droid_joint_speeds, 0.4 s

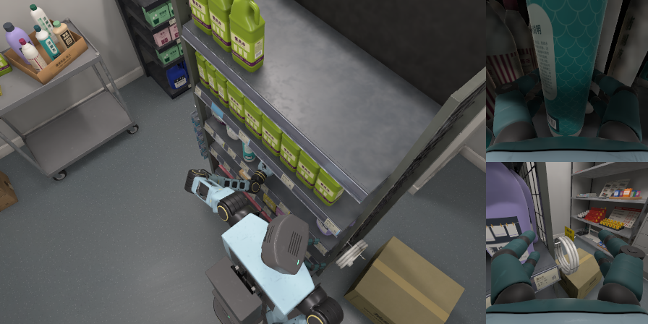R joints -30 -2 -57 96 63 87 8, 289 -57 106, 86 -51 0, -51 -86 1, 90, tips 19 -53 131, 19 53 131, -19 53 131, -19 -53 131. L joints -19 62 -27 103 104 53 45, 483 429 95, 97 24 1, 24 -97 0, 58, tips 19 36 130, 19 -38 131, -19 -38 131, -19 36 131. Torso joints 733. Base. Camera -169 -183 1655, 28 39 -88, 78 -62 -3

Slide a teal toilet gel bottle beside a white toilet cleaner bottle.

[0.00, 0.00, 0.00, 0.00, 0.00, 0.00, 0.00, 0.20, 0.000, 0.000, 0.000, 0.000, 0.000, 0.000, 0.000, 0.000, 0.000, 0.000, 0.000, 0.000, 0.00, 0.00, 0.00, 0.00, 0.00, 0.00, 0.00, 0.24, 0.000, 0.034, 0.000, 0.000, -0.028, 0.000, 0.000, -0.028, 0.000, 0.000, 0.034, 0.000, 0.000, 0.000, 0.000, 0.000]
